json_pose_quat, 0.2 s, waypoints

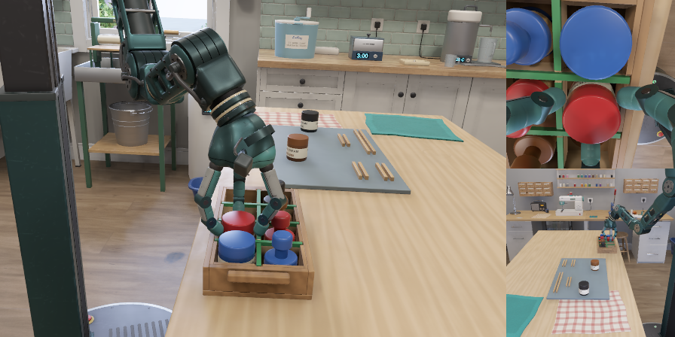R 209 -519 940, 0 -1 -100, -71 71 -1, 52, tips 0 -34 153, 30 17 153, -29 17 152. Base. Camera 35 -1094 1251, 30 89 -35, 95 -30 4
{"arm": {"position": [0.209, -0.519, 0.940], "rotation": [0.004, 0.382, -0.924, 0.004], "gripper": 0.052, "thumb": [0.000, -0.034, 0.153], "index": [0.030, 0.017, 0.153], "middle": [-0.029, 0.017, 0.152]}, "base": [0.000, 0.000, 0.000]}

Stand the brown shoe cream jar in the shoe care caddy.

{"arm": {"gripper": 0.057, "thumb": [0.000, -0.037, 0.153], "index": [0.033, 0.019, 0.153], "middle": [-0.032, 0.019, 0.152]}}
